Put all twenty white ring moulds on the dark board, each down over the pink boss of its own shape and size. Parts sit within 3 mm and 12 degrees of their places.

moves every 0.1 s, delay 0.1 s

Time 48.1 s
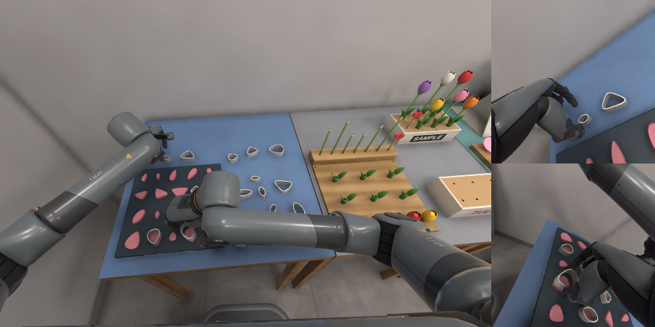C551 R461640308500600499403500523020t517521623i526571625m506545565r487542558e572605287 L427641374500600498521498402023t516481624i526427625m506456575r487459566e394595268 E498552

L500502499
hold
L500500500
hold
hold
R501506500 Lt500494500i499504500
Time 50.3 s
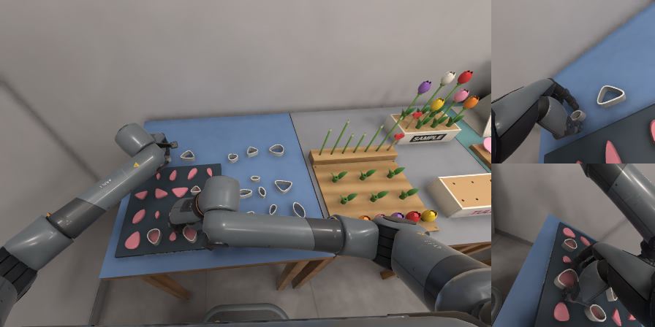C551 R461646309500600498403501524021t517521623i526572625m506545565r487542558e572606286 L427649374500600499522499402008t517471624i525436625m506456575r487460567e396598267 E498552

Rt500499500i500501500 Lt500495500i499507500
Rt500498500i500502500 Lt500498499i500504499
Rt500498500i500502500 Lt501494498i500507497m500500498r500500498
Rt500497500i500503500 Lt501492498i499507497m500500497r500500497
Rm500499504r500499503 Lt501491498i499507498
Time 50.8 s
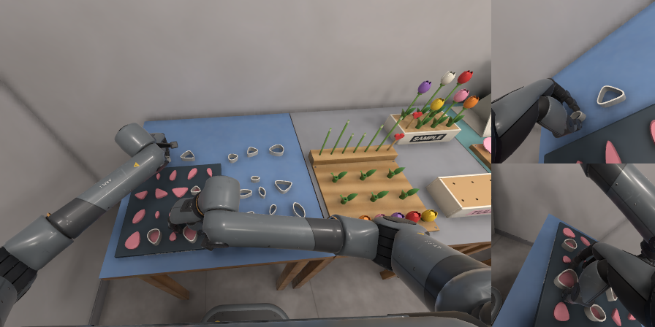C551 R461646309500600498403501524025t516518623i526575625m506545565r487542558e572606286 L427649374500600499522499402004t516469624i525440625m506456573r487460565e396598267 E498552

Rm500500506r500499505 Lm500500497r500500497
Rm500500506r500499505 Lt502494498m500500497r500500497
Rm500500505r500499505 Lt502496499i499506498m500500497r500500497
R500496500m500500504r500499504 L500495499m500500497r500499498
R500491500 L500490499
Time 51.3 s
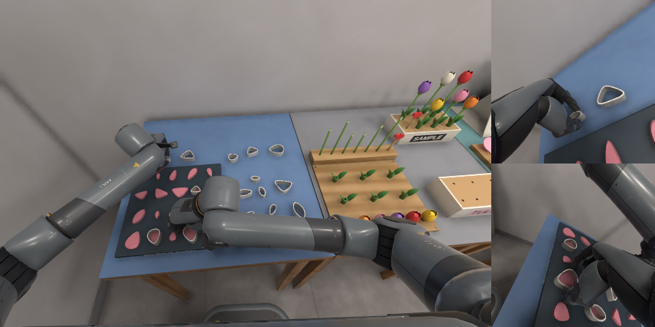C551 R461645309500600498403501524027t516517623i526576625m506544574r487540565e572606286 L427649374500600499522499402004t516469624i525440625m506456569r487460561e396598267 E498552

R500484500 L500482500i500505499m500500499
R500480501 L500478499
R503483506500504500500 L501481495500504500500e490491498
R506490513500509500500 L501489490500508500500e487490492
R509494522500514500500 L501493484500514500500
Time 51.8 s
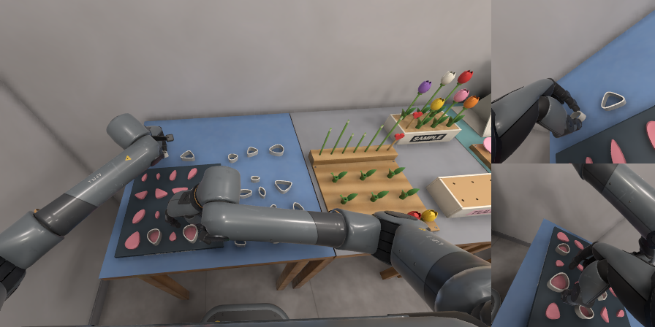C551 R462638310500600498404501528027t516517623i526576625m506544575r487540566e571605288 L427640372500600500518500402004t516469624i525440626m506456568r487459560e393595267 E498552

R511496528500517500500 L502494479500517500500
R512497531500519500500 L503495477500519500500
R512498531500520499500e500501500 L503496476500520500500
R513498532501520499500 L502497477500520500500
R513499531501519500500 L502498477500519500500t502494499i499506498
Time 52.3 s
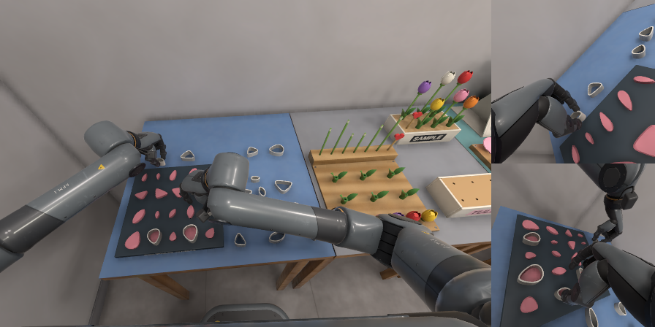C551 R469635328500600498420501560027t516517623i526576625m506544575r487540566e572606287 L429638360499600500481500402004t516469624i525440626m506456568r487459560e383587256 E498552

R512500531501519500500 L503498477499519500500t502493498i499507497
R512500531501520499500 L503497477499519500500t502494499i499506498
R512499531500520499500 L503498478500519500500t502493499i499507498m500500499r500499499
R512500531500519500500 L503499478500519500500t502492498
R512501531501519500500 L503499477499520499500t502493498m500500498
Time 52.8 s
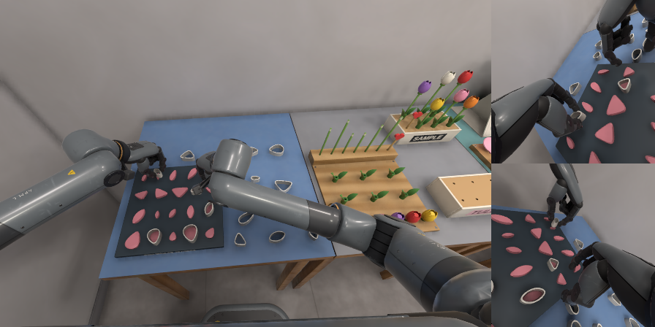C551 R475635343500600498444502583027t516517623i526576625m506544575r487540566e569607286 L430637349499600500451500413004t516468624i525440625m506456567r487458560e377578250 E498552

R513502531501520500500 L503499477499520499500r500500499
R513502531501520499500 L502500477500519500500t502493498i499508497
R512502531501519499500 L503500477500519500500r500500499
R512503531501519500500e488495508 L503501478500519500500
R513503532501520500500 L503501478500519500500
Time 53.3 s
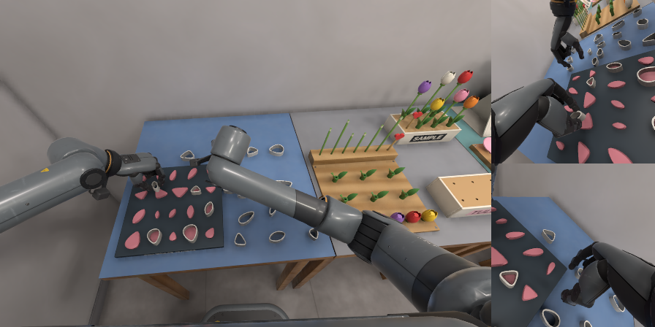C551 R482637361500600499481501598027t516517623i526576625m506544575r487540566e562606289 L432637335500600500421500439004t517468624i525440625m506456566r487458559e372565246 E498552

R513504532501520500500 L502502477499520500500t502494499i499506498
R512505529501518499500 L502502477499520500500t502493499i499507498
R509506522501514499500e490493509 L503503477500520500500t502492498
R506506515501509500500e496492509 L503504478500518501500
R503505507500505500500e501494506 L502505483499514501500t502493498
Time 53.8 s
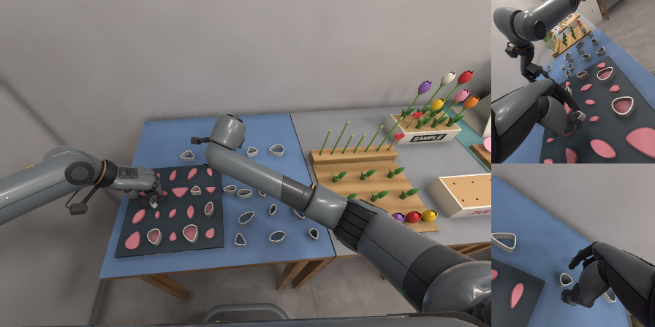C551 R487639374500600500509500600027t516517623i526576625m506544575r487540566e556603293 L433638324500600500405500467004t517468624i525440625m506456566r487458558e372562244 E498552

R501503502e503495504 L502505489499510500500t502496499i500506498m500500501r500500501
R500503500 L501505495
L500504498m500500502r500501502
Lt501494499
R500500499 L500501500
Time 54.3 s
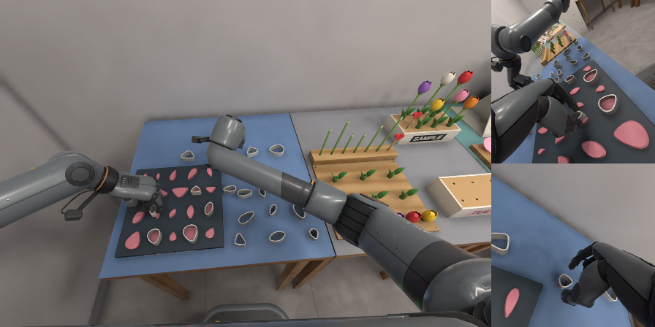C551 R488641375500600499512501599027t516517623i526576625m506544575r487540566e557601295 L434640320500600499402499479005t517469624i525440625m506456568r487459560e372563244 E498552

hold
hold
hold
R500504502500500501500t501501500i500498500 L499504501500495500500
R501508503t501505499i500494499m500500499r500500499 L499507501501491500500
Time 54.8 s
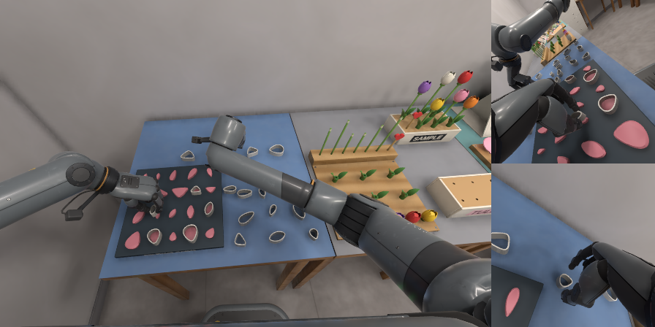C551 R488642375499600499511501599027t517517623i526576625m506544575r487540566e557601295 L433641320499600499403499476004t517469624i525440625m506456568r487459561e372563243 E498552

R501511502t500502500i500498500m500499500r500500501 L499508500501493500500
R500511501t500502500i500498500r500501500 L500507500
R500511500t500505500i500495500m500500498r500500498 L500507500
R500510500t500501500i500499500m500501500r500500499 L500506500
R500508500i500501500m500500501r500500501 L500505500
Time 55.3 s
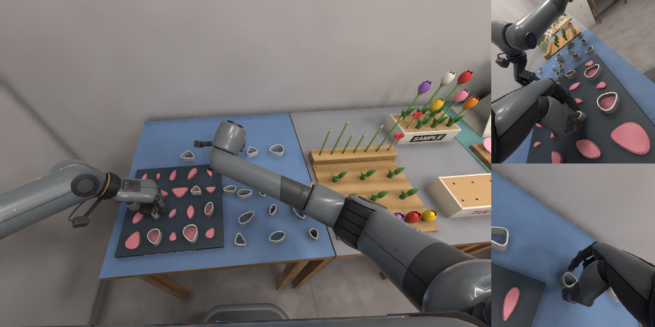C551 R488647376499600499511501599018t517522623i526570625m506544573r487540565e556602294 L433645320500600500405500470004t517469624i525440625m506456568r487459561e372565242 E498552

R500505499 L500504500
R500503499r500500501
R500501500
hold
hold
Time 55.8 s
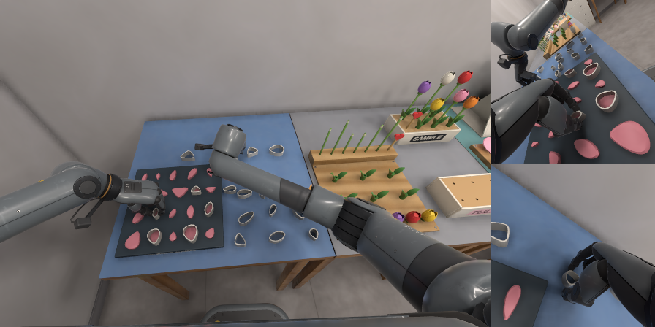C551 R488649376499600499511501599021t517520623i526572625m506543575r487540567e556602294 L433646320499600500405500470004t517469624i525440625m506456568r487459561e372565242 E498552

Rt500504500i500495500 Lt501497499i500503499
Lt499500500i500501500
Rt500504500i500495500 Lt500501500i500499500
Rt500503500i500495500 Lt500502500i500498500
Rt500503500i500495500 Lt500502500i500498500
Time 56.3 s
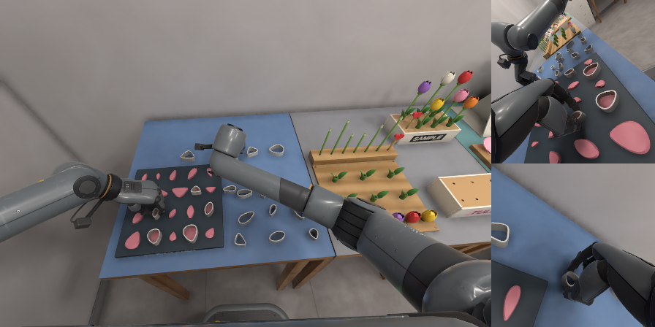C551 R488649376499600499511501599014t517524623i525567625m506543575r487540567e556602294 L433646320499600500405500470007t516470624i525438625m506456568r487459561e372565242 E498552

Rt500499500i500499500 Lt500503500i500497500
Rt501504499i500496498m500500498r500500499 Lt501505500i501494500m500500503r500500502
Rt501506499i500495498m500500497r500500497 Lt501504500i501496500m500500505r500501504
Rt501507499i500494499 Lt500502500m500500505r500501505
Rm500500497r500500497 Lm500500504
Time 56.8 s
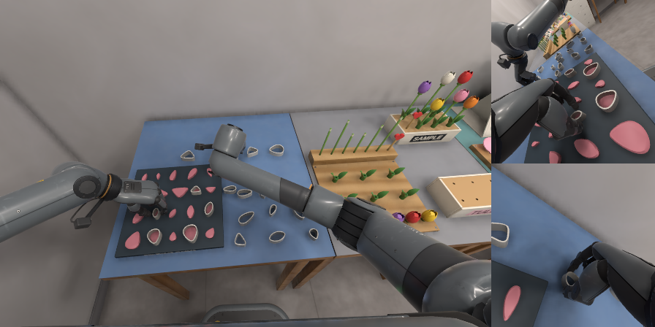C551 R488649376499600499511501599013t517525623i525565625m506544573r487540564e556602294 L433646320499600500405500470014t517475624i525433625m506456572r487460564e372565242 E498552

Rm500500497r500500497 Lr500500502
Rm500500497r500500497
Rm500500497r500500497 Lr500500501
hold
R500497500m500500497r500501498 L500498500
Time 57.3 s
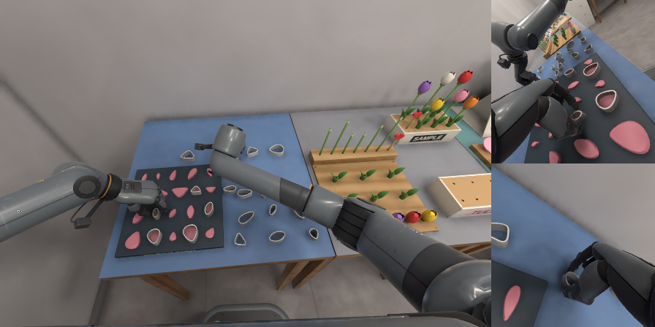C551 R488649376499600499512501599013t517525623i525565625m506544568r487540560e556602294 L433646320499600500405500470014t516475624i525433625m506456574r487460566e372565242 E498552

R500493500 L500494500
R500486500 L500488499
R500478500m500501499r500501499 L500482499
R499477494500498500500 L495479500499499500500
R498483485500495500500e512501499 L484481502499498500500
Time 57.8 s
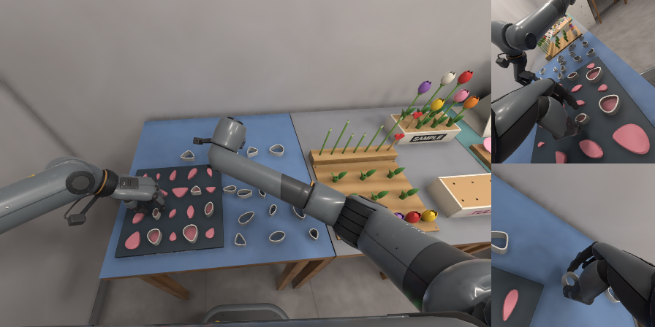C551 R487641375499600500510500599013t517525623i525565625m506544566r487542558e557601294 L432639320499600500405499469014t516475624i525433625m506456574r487460567e371560242 E498552

R496491473500491500500e517505493 L471483503500497499500e498473495
R493494462500486500500e520509488 L459483504500496499500
R492494455500484500500e521510485 L451482505500495500500
R492495453500483500500e520509485 L449484505499495500500
R491496453500483500500e519507486 L449486505499495500500
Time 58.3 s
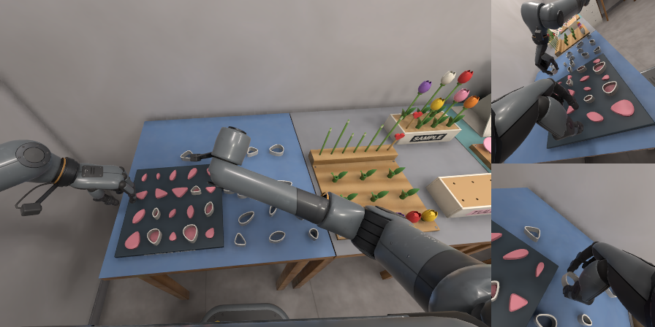C551 R484636356499600500486499599013t517525623i525565625m506545565r487542558e567605289 L411630323500600500407500462014t516475624i525433625m506456574r487460567e371545238 E498552

R491498453499483500500 L449489505499494500500
R492500454499483500500 L449491505499494501500
R492500454500483500500 L449493505499495501500
R491500453500483500500 L457496504499496500500e499508501
R491502453499483500500 L469500503500497500500
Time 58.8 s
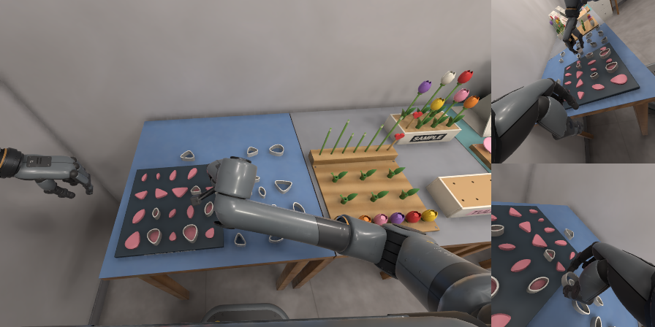C551 R480636331499600501456499590013t517525623i525565625m506545565r487542558e575608281 L385625325501600498411500454014t516475624i525433625m506456574r487460567e371544237 E498552

R491503454499483500500 L483502502500498501500
R492505454499483500500e511500493 L494502500
R493505460500485501500
R496506471500490500500
R497506484499494500500
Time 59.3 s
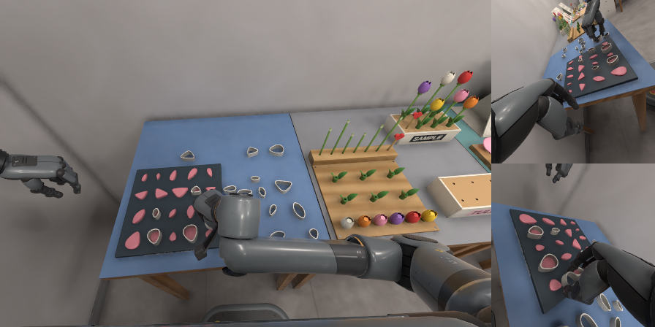C551 R475638310498600501434499575013t517525623i525565625m506545565r487542558e580609278 L380626326500600498412499452014t516475624i525433625m506456574r487460567e371546237 E498552

R499505494
R500503500
R500502501
R500501500
L500500500
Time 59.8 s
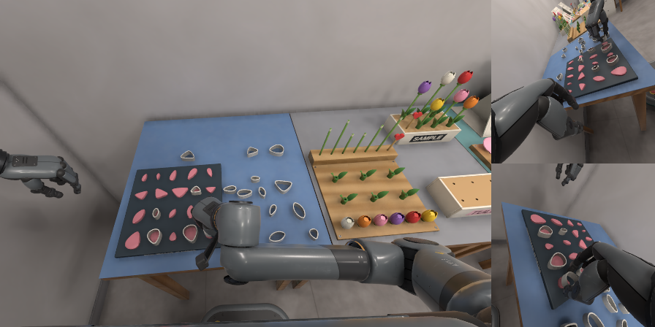C551 R475640307499600500431499573013t517525623i525565625m506545565r487542558e580609276 L380626326500600498412499452014t516475624i525433625m506456574r487460567e371546237 E498552

hold
hold
R499503500501503500500
R498506499501505500500
R498508499501504500500
R499508499
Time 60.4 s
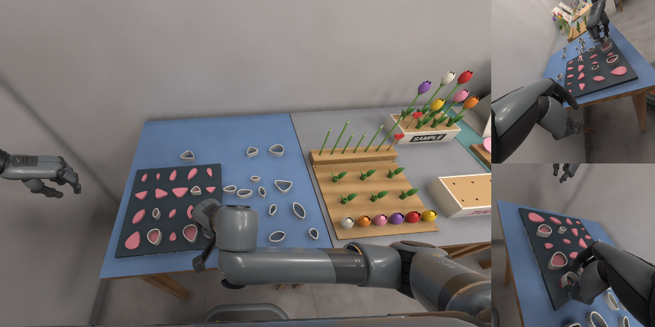C551 R475642307499600501435499576013t517525623i525565625m506545565r487542558e579610275 L380626326500600498412499452014t516475624i525433625m506456574r487460567e371546237 E498552

R500508500
R501506501
R500505500
R500504500
hold
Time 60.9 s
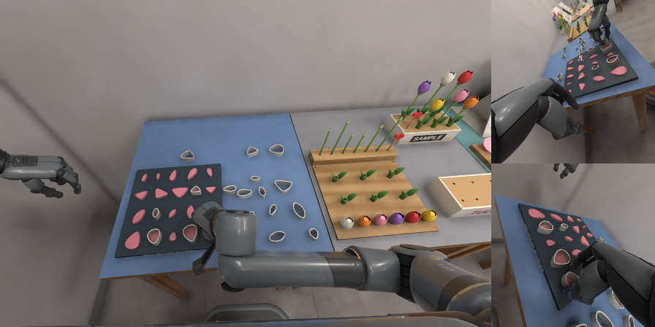C551 R474646307499600501435498576013t517525623i525565625m506545565r487542558e579611274 L380626326500600498412499452014t516475624i525433625m506456574r487460567e371546237 E498552

hold
hold
Rt501503500i500497499 L511501501500504500500t500503499i500496499
Rt501500500i500499500 L523502502500509500500
Rt500499500i500501500 L536504504500514500500
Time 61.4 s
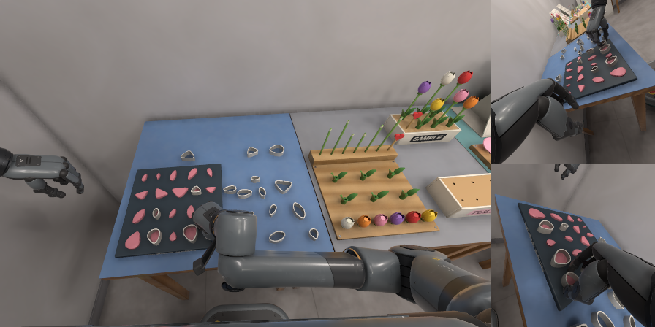C551 R474646307499600501435498576014t517525624i525566625m506545565r487542558e579611274 L383627326500600498410499456016t516476624i525431625m506456574r487460567e371547238 E498552

Rt500498500i500502500 L545505505500517500500
Rt500498500i500502500 L551506506500519499500
R500499500t500497500i500503500 L551506506500520499500
R500496499t500497500i501505500m500499503r500499503 L550505505500519500500
R501491499t500498500m500500506r500499505 L551505505500519500500
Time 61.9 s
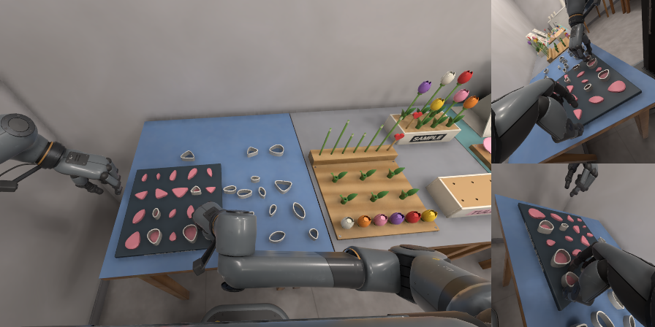C551 R474645307499600501435498576019t517521624i526570625m506544566r487542559e579611274 L410630329500600498400500491019t516478623i526429625m506456574r487460567e372562247 E498552

R501485499m500500506r500499505 L551506505500520500500e509523528
R502481501m500500506r500499505 L551506505500520499500
R509482507500501500500r500499504 L550505505500519499500
R519485514500503500500e513491504 L550506505500519499500
R531486522500506500500m500500501e523488501 L550506505501519500500
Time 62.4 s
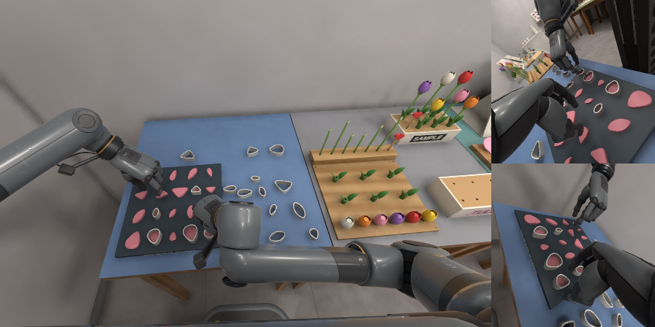C551 R479637310499600501437498577021t517520624i526572625m506544574r487540566e582609276 L437633332500600498404501527019t516478623i526429625m506456574r487460567e380575263 E498552

R541487527499507500500 L551505506501519500500
R545488530499507500500 L551505506500519500500
R545488530500507499500 L550505505500519500500
R545489530500508499500 L550506505501520499500
R545490530500508499500 L551506505501519499500
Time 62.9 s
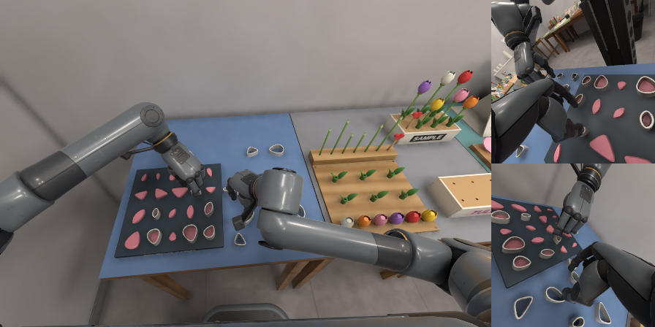C551 R501630325499600500448499585021t517520624i526572625m506544575r487540566e598601272 L464636335500600498420501560019t516478623i526429625m506456574r487460567e395584283 E498552

R544491530500508500500 L550506505500519500500
R545493530500507500500 L550505505500519500500
R545494530500507499500e522478493 L550505505501519500500
R545494530499508499500 L548505504501518500500
R544495530500508500500 L537504503500514499500
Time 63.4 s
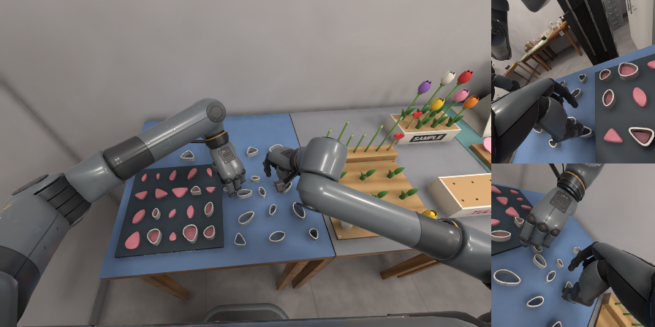C551 R525626341500600500460500592021t517520624i526572625m506544575r487540566e610590268 L490639338499600499446501584019t516478623i526429625m506456574r487460567e420586299 E498552

R542498528500507500500 L524503502500509499500
R533500522500506499500 L511503501501505500500
R521502514500504499500 L503503500
R510502506 L499502500
L499501500
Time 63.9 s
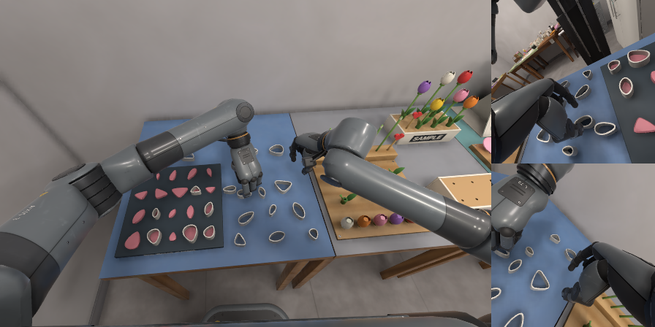C551 R541626351500600499468501595021t517520624i526572625m506544575r487540566e614585265 L497641338500600499454501589019t516478623i526429625m506456574r487460567e427585301 E498552

L499501500
R499499500
hold
hold
L499505501i500501500
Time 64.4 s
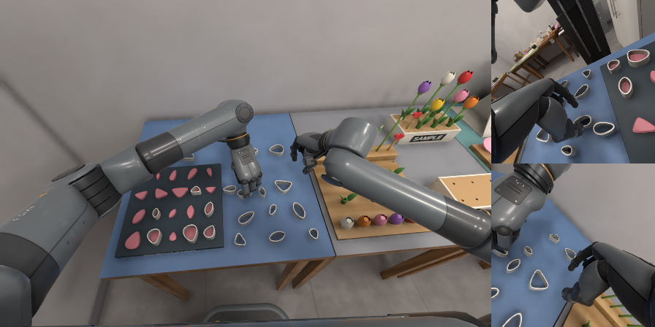C551 R541626351500600500468500595021t517520624i526572625m506544575r487540566e614586266 L497641338500600499453501588019t516478623i526429625m506456574r487460567e427586301 E498552

L498510503t501497500i500502500r500500499
L498512502500499501500t501500500i500501500r500499500
L500512501t501498500i500502500
R500500500 L500511500500500500500t500501500i500499500r500500501
L500510499
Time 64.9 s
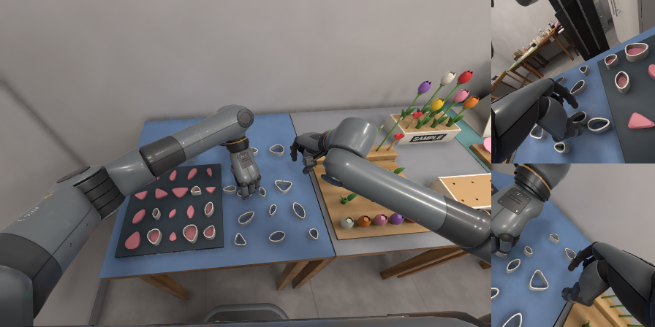C551 R540626351500600500468500595021t517520624i526572625m506544575r487540566e614586266 L496647339499600499453500588017t517476623i526431624m506456574r487459567e428587301 E498552

L500508500
L500505500
L500502500
hold
hold
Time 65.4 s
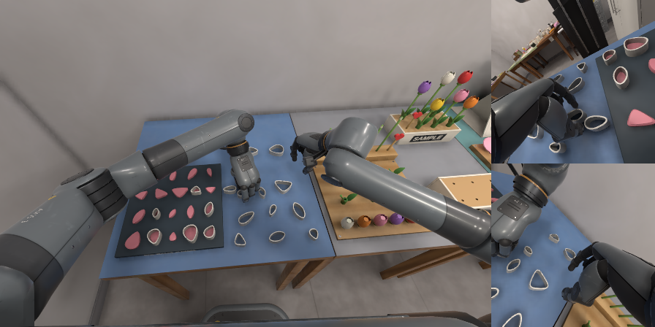C551 R541626351500600500468500595021t517520624i526572625m506544575r487540566e614586266 L496650339499600499453501588018t517477623i526430625m506456574r487460567e429588301 E498552

Rt500503500i500497500 Lt500499500i500501500
Rt500504500i499495499 Lt500496500i500503500
Rt500502500i500498500
Li500503500
Ri500501500 Lt500497500i500503500
Li500503500
Lt500497500i500504500
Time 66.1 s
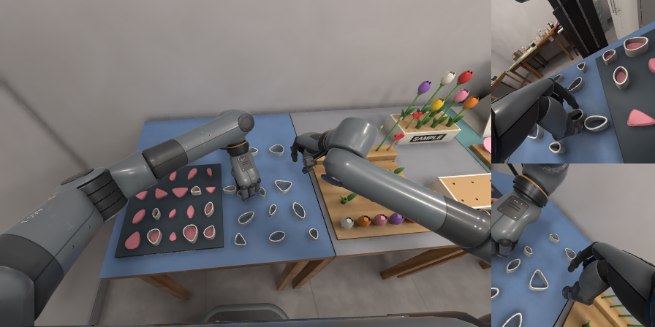C551 R541626351500600500468500595017t517523624i526570625m506544575r487540566e614586266 L496650339499600499453501588011t517473623i525434625m506456574r487460567e429588301 E498552

hold
Lt500499500i500502500r500500499
Lt501495499i500504499m500500497r500500497
L500499500
L500495500t501493499i500506499m500500497r500500497
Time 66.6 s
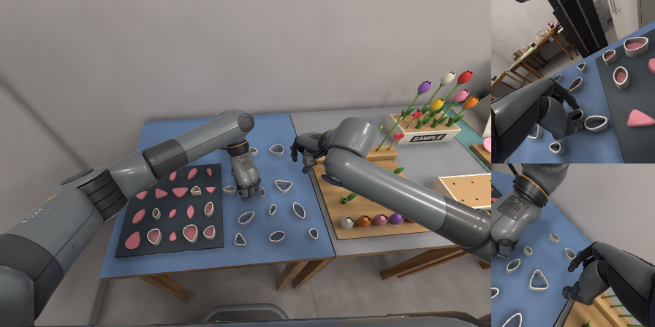C551 R541626351500600500468500595017t517523624i526570625m506544575r487540566e614586266 L496649339499600499453501588010t517472623i525435625m506456572r487460565e429588301 E498552

L500490500t500494499m500500497r500500497
L500482500i499506498m500500497r500500497e495492504
L499478500i500507498m500500497r500500497
L494481501500496500500m500500497r500500497
R498501499 L487489503499492500500
